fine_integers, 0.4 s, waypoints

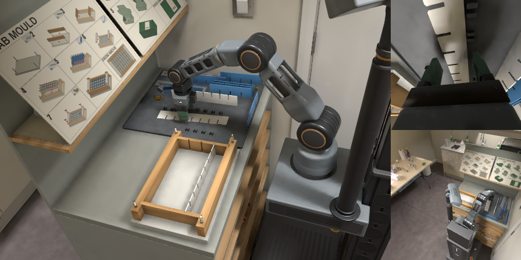R 574 -83 36, 0 0 -100, 12 -99 0, 64. Base. Camera 18 934 968, 34 -66 -67, -92 -37 -10
57379,-8340,3649,31336,1950,-78,6374,0,0,0

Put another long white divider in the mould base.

57316,-8369,2587,31342,1852,-79,6374,0,0,0
